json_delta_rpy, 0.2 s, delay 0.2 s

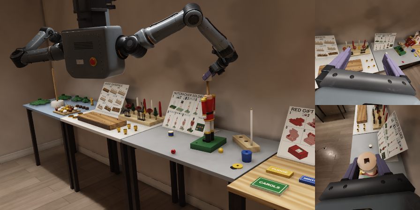R 417 -502 1230, 17 75 -64, 98 -22 0, 48. L 385 452 1428, 69 -55 -48, -62 -78 0, 94. Base. Camera -1369 -1187 1532, 84 49 -23, 49 -87 -7

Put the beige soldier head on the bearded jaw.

{"right": {"position": {"x": 0.0, "y": 0.0, "z": -3.9}, "grip": 0.41}}
